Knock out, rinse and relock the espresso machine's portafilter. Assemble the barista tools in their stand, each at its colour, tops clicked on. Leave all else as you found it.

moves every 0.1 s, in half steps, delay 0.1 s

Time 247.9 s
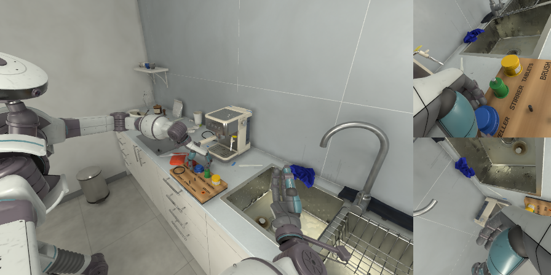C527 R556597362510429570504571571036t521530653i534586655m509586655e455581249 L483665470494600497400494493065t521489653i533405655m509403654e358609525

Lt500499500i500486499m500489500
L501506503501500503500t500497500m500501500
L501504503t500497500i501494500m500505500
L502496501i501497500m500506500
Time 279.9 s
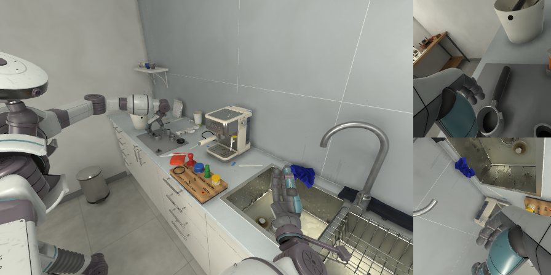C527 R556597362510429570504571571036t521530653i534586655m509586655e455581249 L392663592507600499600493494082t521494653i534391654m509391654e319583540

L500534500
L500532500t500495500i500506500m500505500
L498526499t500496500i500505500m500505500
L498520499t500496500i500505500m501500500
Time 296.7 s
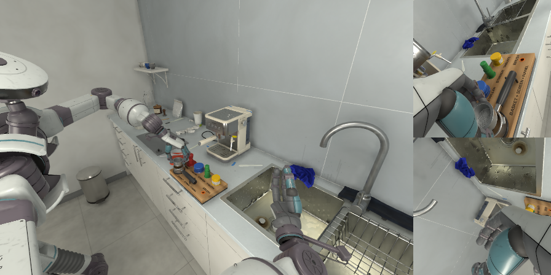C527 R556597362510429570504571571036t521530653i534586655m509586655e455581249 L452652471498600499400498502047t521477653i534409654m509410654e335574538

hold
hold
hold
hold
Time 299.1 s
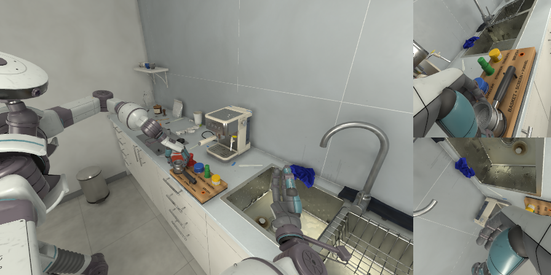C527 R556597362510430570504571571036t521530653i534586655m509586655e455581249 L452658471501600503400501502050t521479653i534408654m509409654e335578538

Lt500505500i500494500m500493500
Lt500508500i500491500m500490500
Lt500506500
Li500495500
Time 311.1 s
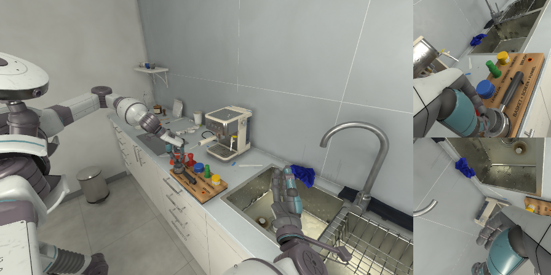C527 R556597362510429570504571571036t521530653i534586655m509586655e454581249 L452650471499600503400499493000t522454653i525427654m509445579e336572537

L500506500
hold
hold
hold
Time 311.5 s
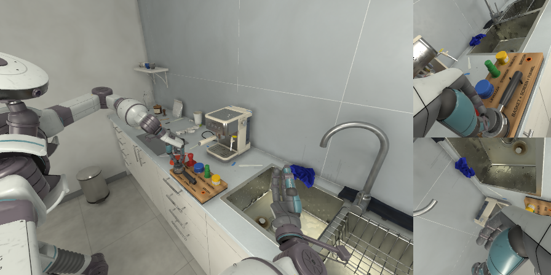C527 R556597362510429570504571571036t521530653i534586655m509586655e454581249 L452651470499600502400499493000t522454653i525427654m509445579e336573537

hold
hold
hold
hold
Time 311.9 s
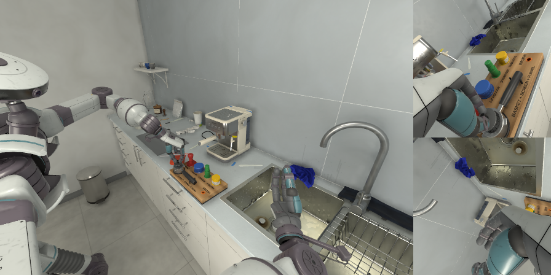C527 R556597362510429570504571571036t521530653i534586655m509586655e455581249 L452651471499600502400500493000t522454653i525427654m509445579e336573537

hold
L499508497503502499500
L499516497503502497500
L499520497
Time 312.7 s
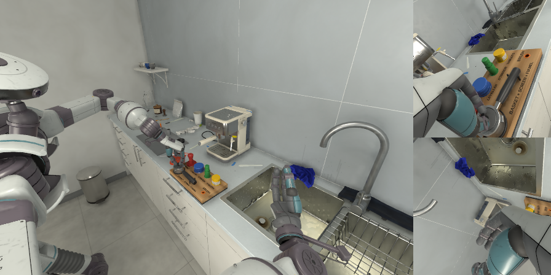C527 R556597362510430570504571571036t521530653i534586655m509586655e454581249 L452656470501600504400501494000t522454653i525427654m509445579e336576537

L500512500
hold
hold
L500500500
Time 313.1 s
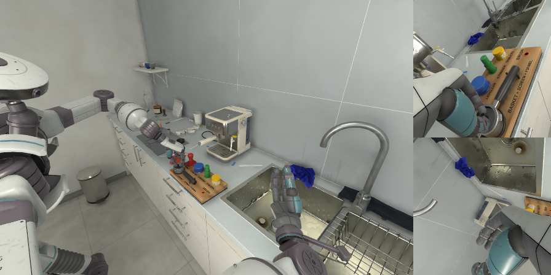C527 R556597362510430570504571571036t521530653i534586655m509586655e454581249 L452658470501600504400501494000t522454653i525427654m509445579e337577537

Lt502491497i500508498
Lt502492498i500507498
Lt501497499i501503499
L500498500t500501500i501500500
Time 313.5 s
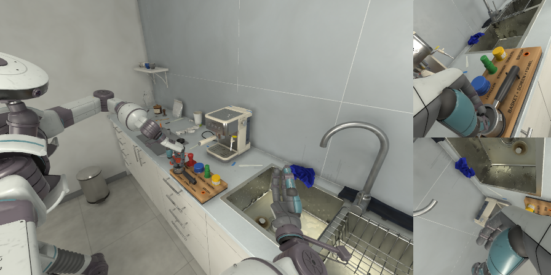C527 R556597362510429570504571571036t521530653i534586655m509586655e454581249 L452658470501600504400501494000t522454653i524427655m509445579e337577537

hold
Lt500501500i500499500
Lt500501500
Lt500502500i500498500
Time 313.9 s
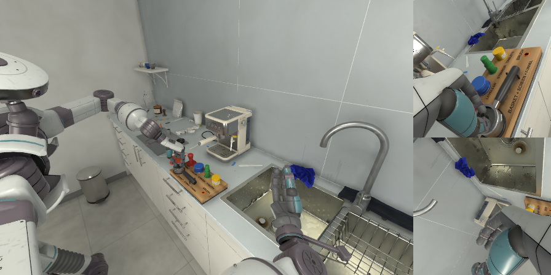C527 R556597362510429570504571571036t521530653i534586655m509586655e454581249 L452658470501600504400501494001t522456653i525425655m509445579e337577537

hold
Lt500504500m500501505
Lm500501506
Lt500504500i500501500
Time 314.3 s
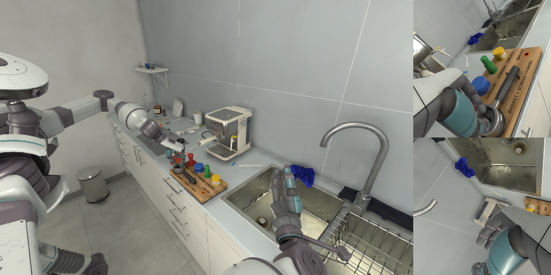C527 R556597362510429570504571571036t521530653i534586655m509586655e455581249 L452658470501600504400501494003t522458653i525424655m509445581e337577537

L500498500
L498496499t500504501
L498492499
L498490499
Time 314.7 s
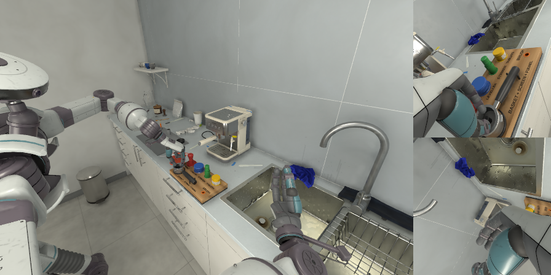C527 R556597362510429570504571571036t521530653i534586655m509586655e455581249 L452657470501600504400501494004t521460653i525424655m509446585e337577537

L500478500i499500500e503480497
L500466500i499499500m500500502
L500468500t500499500m500500505
L498488499502500501500m500500506
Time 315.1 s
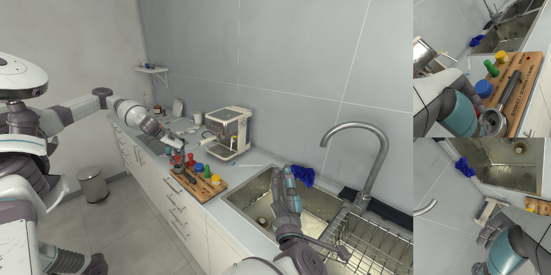C527 R556597362510429570504571571036t521530653i534586655m509586655e455581249 L452652470501600504400501494007t521462654i524424655m509446586e336574537

L500498500m500501504
Lm500500503
Lm500500502
hold
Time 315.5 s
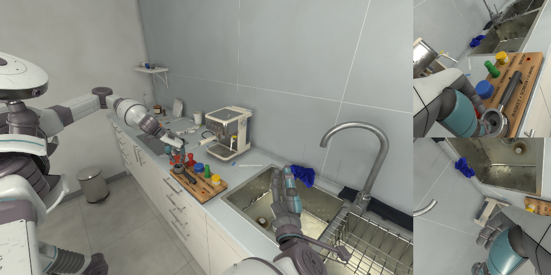C527 R556597362510430570504571571036t521530653i534586655m509586655e455581249 L452651470501600505400501494006t522461654i524424655m509446591e336573537

L499498502i500499500
L493486519500496500500t500504500i499495500
L485474543498492499500t500507500i499492500
L469474582498486499500t500508500i499492500m500500501e425484514
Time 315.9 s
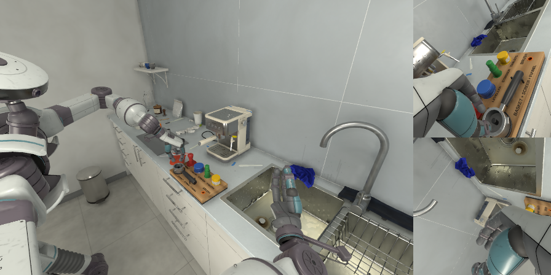C527 R556597362510429570504571571036t521530653i534586655m509586655e454581249 L451649473501600505400501492009t521463654i523421655m509446592e335572537

L455484618498482499500e402490514
L447492638500478500500e392496511
L447494640500476500500e396502506
L447498640500476500500e404504501
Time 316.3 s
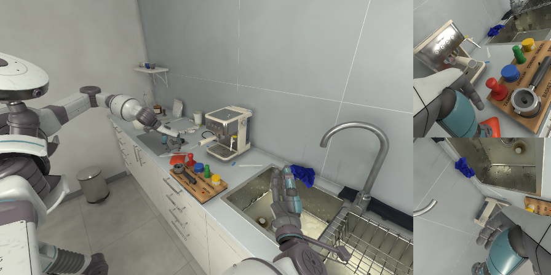C527 R556597362510429570504571571036t521530653i534586655m509586655e454581249 L442646496501600504402501479019t521469653i523414655m509446593e317571540

L447506638500478500500e405508499
L449502639500478500500e417504494
L449502639500476500500e426504493
L447502640500476500500e435506492
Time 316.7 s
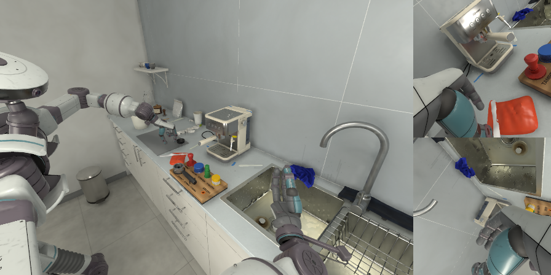C527 R556597362510429570504571571036t521530653i534586655m509586655e455581249 L432646525500600503407501464019t521469653i523414655m509446593e298571540

L447504640500476500500e439506492
L449500641500478500500e450504491
L449500639500478500500e458504492
L447504638500476500500e468506493
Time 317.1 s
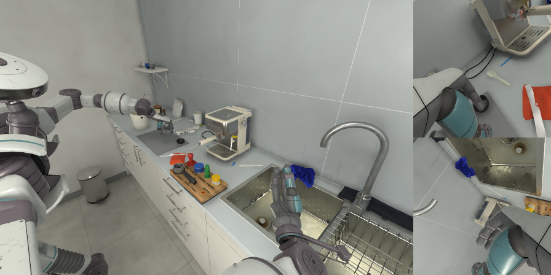C527 R556597362510429570504571571036t521530653i534586655m509586655e454581249 L421647553500600502414501449019t521469653i523414655m509446593e286572538

L449502639500476500500e479502495
L449500641500476500500
L447502640502478501500
L447506638502478501500
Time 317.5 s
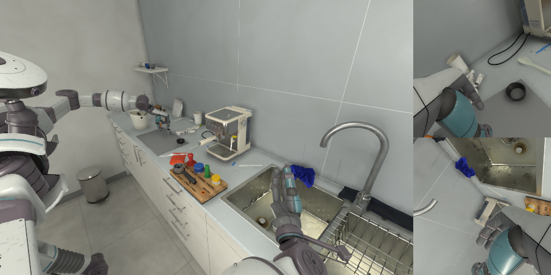C527 R556597362510429570504571571036t521530653i534586655m509586655e455580249 L410647582500600501424500435019t521469653i523414655m509446593e280573537

L449502639500478500500e509502503
L449502639500476500500e516496503
L449502639502476501500e524500504
L449498639503476499500e533502507
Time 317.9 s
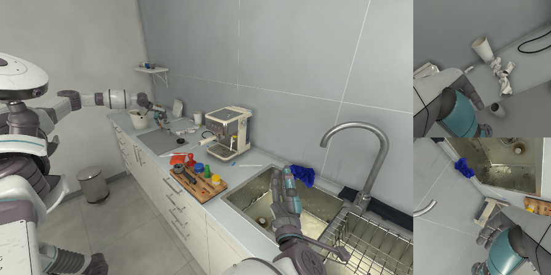C527 R556597362511430570504571571036t521530653i534586655m509586655e454581249 L400648611499600500435499424019t521470653i523414655m509446593e282574538

L448504637502478501500e545506509
L457510616502480501500e546508508
L470508591502484501500
L481516555502490501500
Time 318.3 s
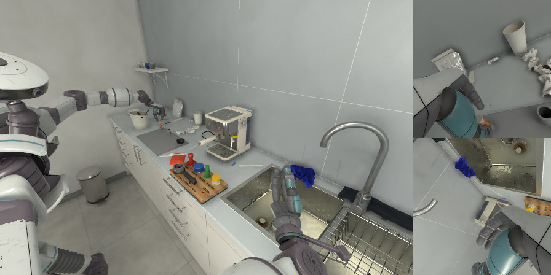C527 R556597362510429570504571571036t521530653i534586655m509586655e454581249 L390649636500600499447499415019t521470653i523414655m509446593e290575539

L493516525
L500510506
hold
hold
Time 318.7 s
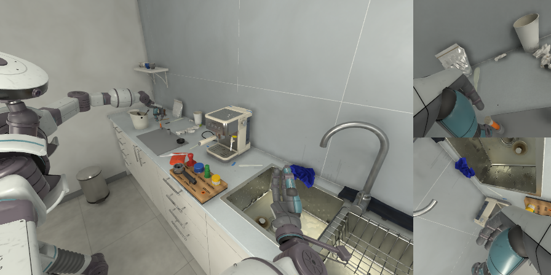C527 R556597362510429570504571571036t521530653i534586655m509586655e455581249 L388651642499600500450499414019t521470653i523414655m509446593e295577540

hold
hold
hold
L500518500t500494500i500504500
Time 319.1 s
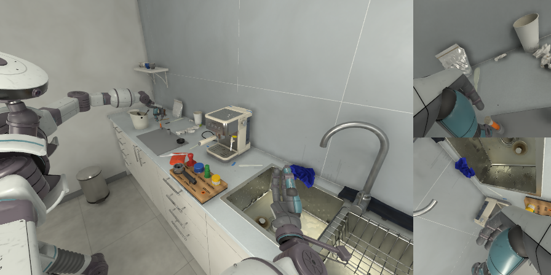C527 R556597362510429570504571571036t521530653i534586655m509586655e455581249 L388651642499600500450500414019t521470653i523414655m509446593e295577540

L498534499t500493500i500506500
L498548499500498500500t500493500
L500546500t500494500i501506500
L502540501t500495500i501506500
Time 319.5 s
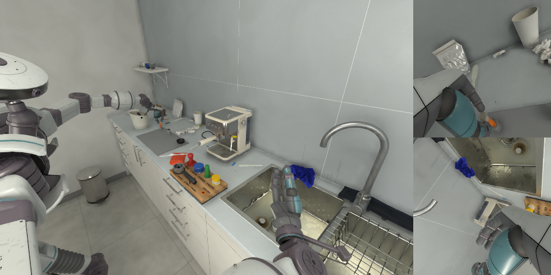C527 R556597362510430570504571571036t521530653i534586655m509586655e455581249 L388658642499600500450500413009t522463654i523420655m509446593e295579540

L500528500t500495500i501506500
L500514500t500495500i501506500
Lt500495500i501506500
Lt500495500i501506500
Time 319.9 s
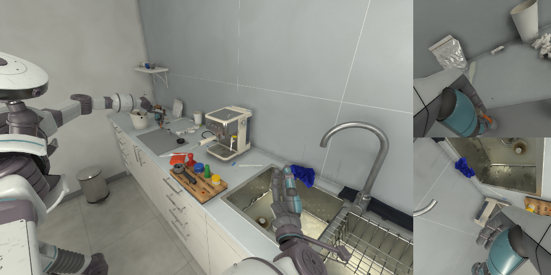C527 R556597362510429570504571571036t521530653i534586655m509586655e455581249 L388663642499600500450500413000t522457654i524427655m509446593e297582540

Lt500497499i500503499m500500499
Lt500493497i500506497m500500497
Lt501490496i501509496m500501496
Lm500501496
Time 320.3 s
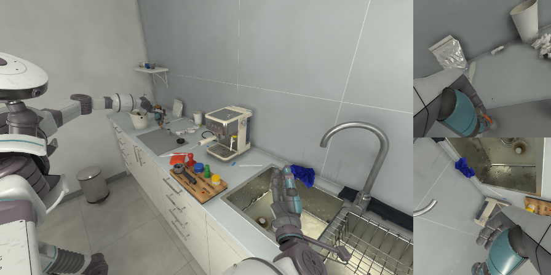C527 R556597362510429570504571571036t521530653i534586655m509586655e455581249 L388663642499600500450500413000t521456653i524428655m509446591e297582540

Li502510497m500500496
L500496500m500500496
L500480500m500500496
L502462494e490478499
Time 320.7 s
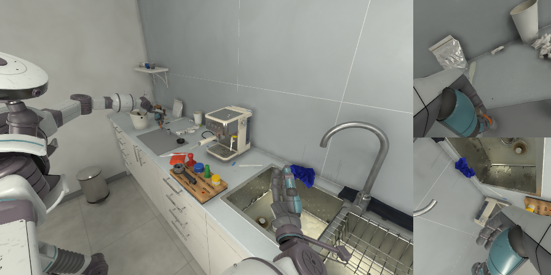C527 R556597362510429570504571571036t521530653i534586655m509586655e455581249 L388663642499600500450500413000t522455653i525428655m509446586e297582540

L512446472500504500500m500500496e479472499
L526440443500508500500e464468494
L542440411500512500500m500500496e458472494
L552444387498514499500e456472491
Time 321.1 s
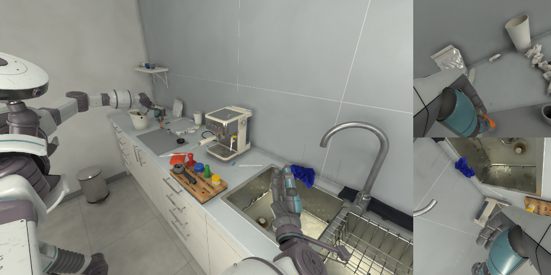C527 R556597362510429570504571571036t521530653i534586655m509586655e455581249 L392652634500600501447500415000t521455653i525428655m509446582e292577540

L559456372498516499500m500499498e466482494
L561464369498518499500e476486496
L561476367497518501500e486492497
L563476367498518499500i501509497m500498499e494488498
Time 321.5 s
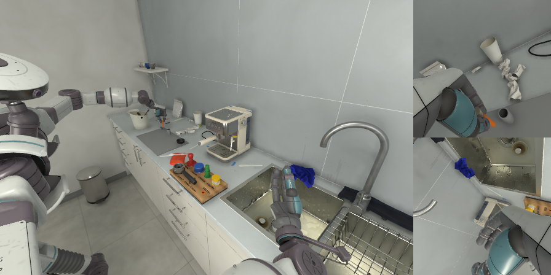C527 R556597362510430570504571571036t521530653i534586655m509586655e454582249 L403643609500600501438501422000t521455653i525428655m509446579e284573538

L563486363497518501500e506488500
L563484363498518499500e510490501
L565486364498518499500e522488503
L562492365497518501500
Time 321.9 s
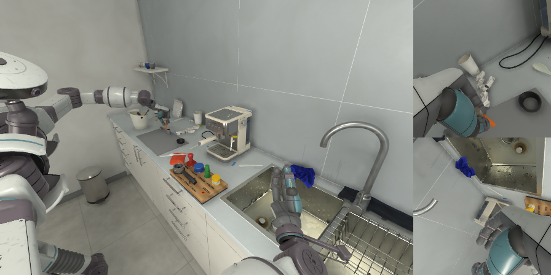C527 R556597362510429570504571571036t521530653i534586655m509586655e455581249 L416639581500600501429501430000t521455653i524428655m509444578e284570538

L566482366498518499500
L562488365498518499500e542490506
L565486364498518499500e549482506
L564484366500518500500e559482506
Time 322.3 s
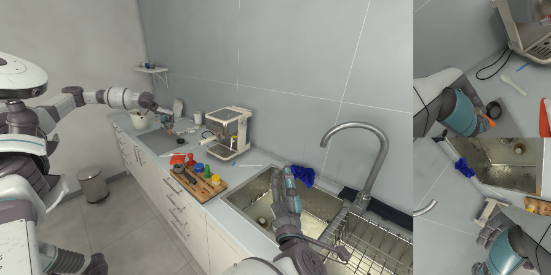C527 R556597362510430570504571571036t521530653i534586655m509586655e455581249 L428637554501600501421501439000t521455653i524428655m509444578e291569539

L562484365499518502500e564484505
L562486365497518501500e575486503
L564484366498518499500e580482500
L564486366498518499500e583486499
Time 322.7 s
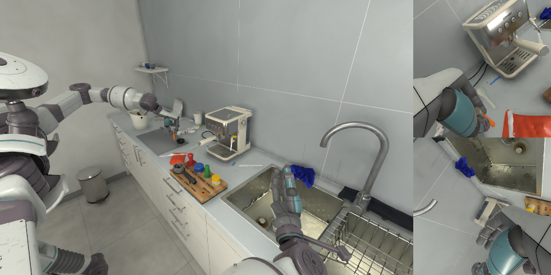C527 R556597362510429570504571571036t521530653i534586655m509586655e455581249 L441634526500600501414501450000t521455653i524428655m509444578e304565540

L562486365500518500500e593486494
L561488367500516500500e599486490
L562488365498518499500e601482484
L562490365498518499500e605484479
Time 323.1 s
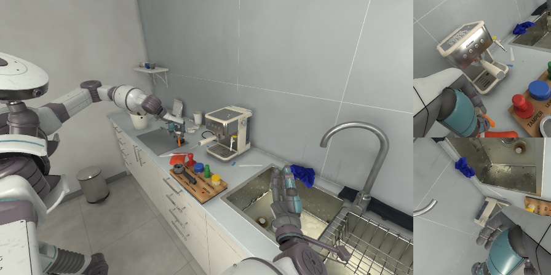C527 R556597362510429570504571571036t521530653i534586655m509586655e454581249 L454631498501600501408501460000t521455653i524428655m509444578e323562539

L561502367498518499500e609492474
L561518369500516500500e612506471
L562528371500516500500e614510464
L560536371499518497500e615516455
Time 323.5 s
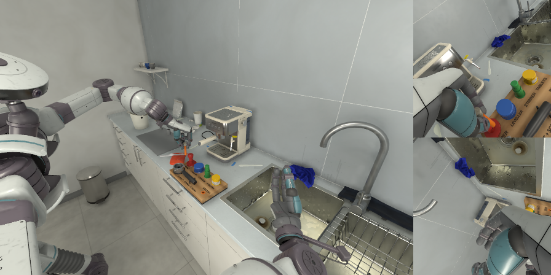C527 R556597362510429570504571571036t521530653i534586655m509586655e454581249 L466632471500600501404501472000t521455653i524428655m509444578e345560534

L559544372499518497500e613522450
L557548372499516497500e610528447
L559548372501516498500t502491497e610532439
L556550376500516500500e603536436
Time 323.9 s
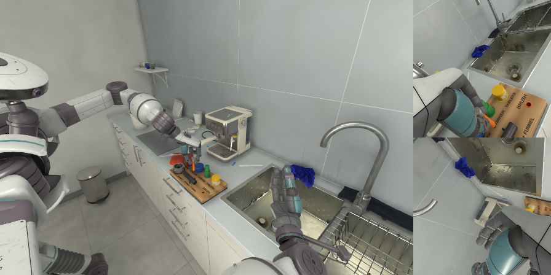C527 R556597362510429570504571571036t521530653i534586655m509586655e454581249 L478641445501600500401501483000t521455653i524428655m509444578e369564523

L550544394498514499500e584532440
L537540420499510497500
L520530454499506497500
L507520481
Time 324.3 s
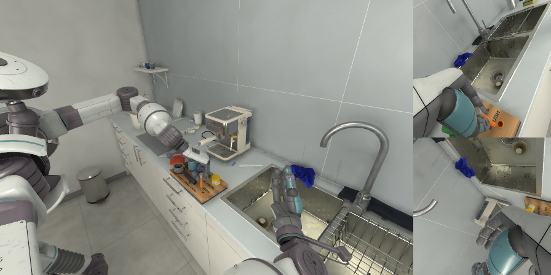C527 R556597362510429570504571571036t521530653i534586655m509586655e455581249 L487650424501600501400501492000t522455653i524428655m509444578e387570511

L503508499
hold
hold
hold
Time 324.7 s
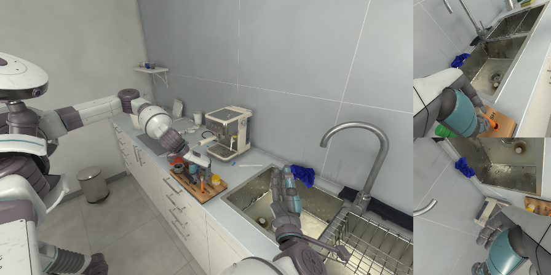C527 R556597362510430570504571571036t521530653i534586655m509586655e455581249 L488652423501600500400501493000t522455653i524428655m509444578e389573510

L500510500501502496500
L497520501502502494500
L497526501
L499520502501500498500
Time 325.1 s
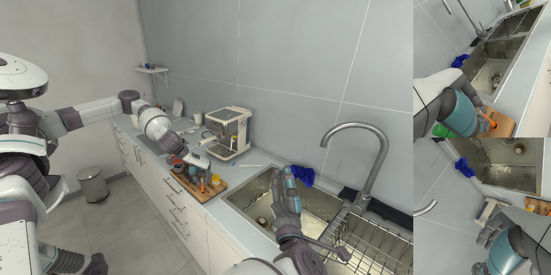C527 R556597362510430570504571571036t521530653i534586655m509586655e455581249 L488654423503600501400504494000t522455653i524428655m509444578e388574510

L502524501e503508497
L500530500
L500530500
L500524500
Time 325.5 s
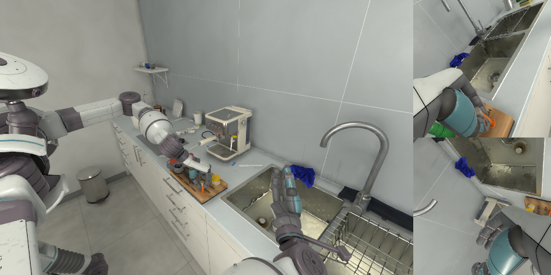C527 R556597362510429570504571571036t521530653i534586655m509586655e455581249 L488659423504600501400504494000t522455653i524428655m509444578e389577510

L500512500
hold
hold
hold
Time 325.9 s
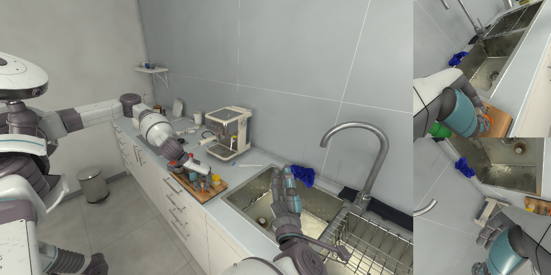C527 R556597362510429570504571571036t521530653i534586655m509586655e455581249 L488662423504600501400504494000t522455653i524428655m509444578e389579510

hold
Lt501495499i500506499
Lt500499500i500501500
Lt500501500i500499500
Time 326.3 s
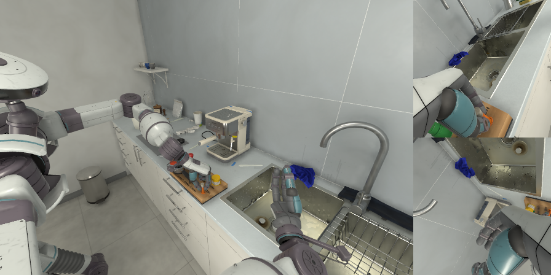C527 R556597362510429570504571571036t521530653i534586655m509586655e455581249 L488662423504600501400504494000t522456653i524428655m509444578e389579510

hold
Lt500501500
Lt500501500i500499500
Lt501504500i500496500
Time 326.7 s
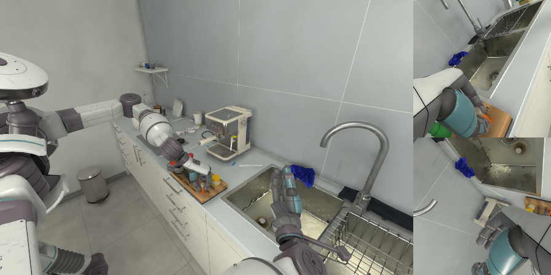C527 R556597362510430570504571571036t521530653i534586655m509586655e455581249 L488662423504600501400504494002t522457653i524427655m509444578e389579510

Lt500508500i499491499m500499504
Lt500507500i499493500m500502508
Li499496500m500504508
Lt500501500m500501507
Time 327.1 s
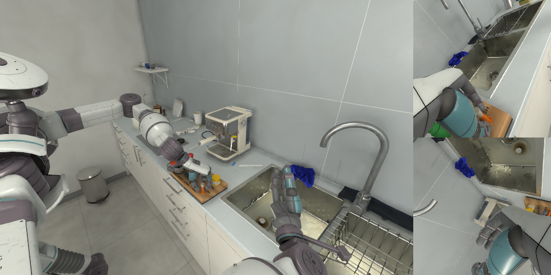C527 R556597362510429570504571571036t521530653i534586655m509586655e455581249 L488662423504600501400504494012t522464653i523419655m509445584e389580510

Lm499498505
L500494500m499498504
L500482500
L500462500m500500502
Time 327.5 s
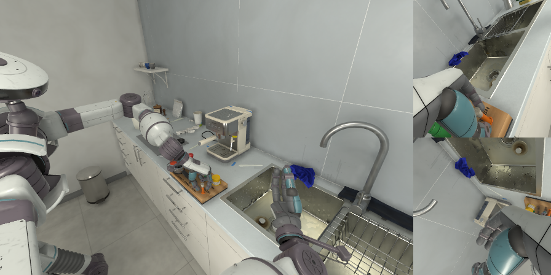C527 R556597362510429570504571571036t521530653i534586655m509586655e455581249 L488661423504600501400504494013t522465653i523419655m508445591e389579510

L500438500m500501502e497456501
L500432500e497450501
L500456500
hold
